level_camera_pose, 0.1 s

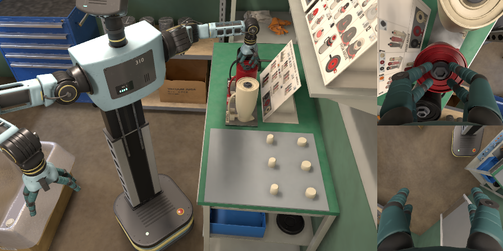R -424 792 494, 0 100 0, 81 0 58, 112, tips 19 -66 131, 19 66 131, -19 66 131, -19 -66 131. L 270 1018 1406, 0 100 0, -97 0 -24, 28, tips 19 22 131, 19 -22 131, -19 -22 131, -19 21 131. Base. Camera 1284, -3 72 69, 100 4 0
R394698374500600500581500558112t500500500i500500500m500500500r500500500 L567755602500600500403500476028t500500500i500500500m500500500r500500500 B500500500

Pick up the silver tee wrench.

L567750602500600500403500476030t500501500i500498500m500499500r500502500
